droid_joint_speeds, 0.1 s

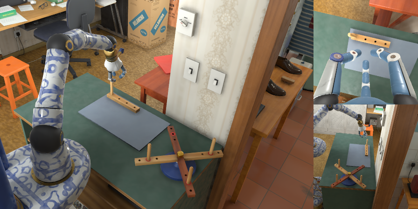R joints -39 43 -29 79 29 45 110, 649 226 218, 32 13 -94, -27 -94 -22, 27, tips 0 -21 146, 19 11 146, -19 11 147. Torso joints 579. Base. Camera -348 -728 1114, 65 44 -61, 61 -79 8

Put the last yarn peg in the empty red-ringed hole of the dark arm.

[0.09, 0.53, 0.17, -0.85, -0.03, 0.22, -0.12, 0.81, 0.000, 0.000, 0.000, 0.000, 0.000, 0.000, 0.000, 0.000, 0.000, 0.000, 0.000, 0.000, 0.00]
